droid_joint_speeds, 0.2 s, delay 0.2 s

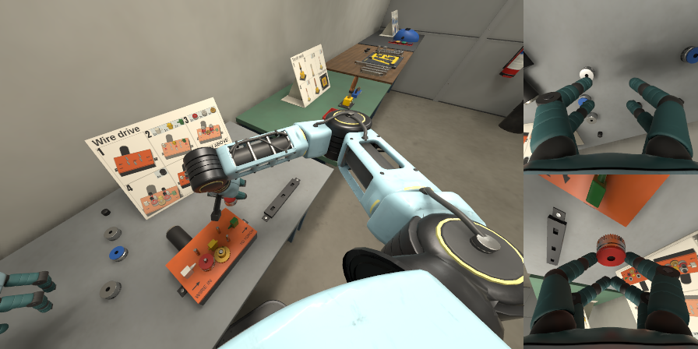R joints 85 31 -90 118 61 -103 28, 450 -109 138, 37 -25 -89, 56 83 0, 32, tips 18 -24 130, 19 25 131, -19 6 126, -19 -7 126. L joints 107 88 -106 125 91 -91 -52, 371 348 152, 0 0 -100, -1 100 0, 48, tips 19 32 131, 19 -32 131, -19 -32 131, -19 32 131. Torso joints 755. Base. Camera 123 -37 573, 58 -32 -75, -48 -88 0

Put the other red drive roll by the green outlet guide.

[0.41, -0.40, -0.31, 0.01, 0.57, 0.18, 0.79, 0.84, 0.000, 0.000, 0.000, 0.000, 0.000, 0.000, 0.000, 0.000, 0.000, 0.000, 0.000, 0.000, 0.02, -0.01, 0.02, 0.00, 0.03, -0.03, 0.01, 0.57, 0.000, 0.000, 0.000, 0.000, 0.000, 0.000, 0.000, 0.000, 0.000, 0.000, 0.000, 0.000, -0.012, 0.000, 0.000, 0.00]
